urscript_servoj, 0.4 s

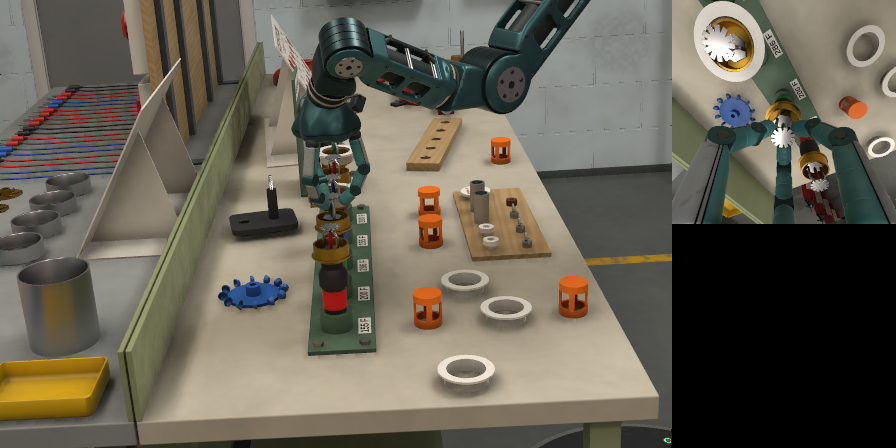R joints -36 40 76 -44 -111 -106, 523 235 170, 0 0 -100, -56 83 0, 22, tips 0 -20 152, 17 10 152, -16 9 151. Torso joints 696. Base. Camera 346 1665 668, 11 -93 -35, -99 -9 -7
servoj([-0.6289, 0.7059, 1.3330, -0.7607, -1.9416, -1.8554])
rq_move(216)
set_thumb([0.000, -0.020, 0.152])
set_index([0.017, 0.010, 0.152])
set_middle([-0.016, 0.009, 0.151])
set_torso([0.696])
set_base([0.000, 0.000, 0.0000])

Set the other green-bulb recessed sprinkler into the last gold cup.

servoj([-0.6216, 0.6676, 1.4289, -0.7218, -1.8627, -2.0380])
rq_move(212)
set_thumb([0.000, -0.022, 0.152])
set_index([0.018, 0.011, 0.152])
set_middle([-0.017, 0.009, 0.151])
set_base([0.000, 0.000, -0.0003])
